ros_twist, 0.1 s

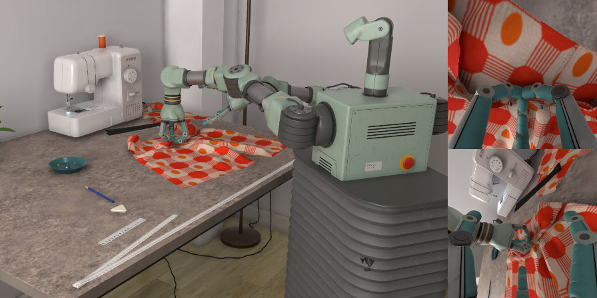R 628 280 133, 58 73 -37, -23 -29 -93, 142, tips 0 -82 147, 71 42 146, -71 41 147. L 630 416 9, 0 0 -100, 99 -14 0, 0, tips 0 6 134, 5 -3 135, -9 -5 135. Camera -1221 874 655, 89 -31 -33, -33 -95 2

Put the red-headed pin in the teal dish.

right_twist: {linear: {x: 0.000, y: 0.000, z: 0.000}, angular: {x: 0.00, y: 0.00, z: 0.00}}
right_gripper: {position: 0.142}
right_thumb: {thumb_x: 0.000, thumb_y: 0.000, thumb_z: 0.000}
right_index: {index_x: 0.000, index_y: 0.000, index_z: 0.000}
right_middle: {middle_x: 0.000, middle_y: 0.000, middle_z: 0.000}
left_twist: {linear: {x: 0.000, y: 0.000, z: 0.000}, angular: {x: 0.00, y: 0.00, z: 0.00}}
left_gripper: {position: 0.002}
left_thumb: {thumb_x: 0.000, thumb_y: 0.000, thumb_z: 0.000}
left_index: {index_x: 0.000, index_y: 0.000, index_z: 0.000}
left_middle: {middle_x: 0.000, middle_y: 0.000, middle_z: 0.000}
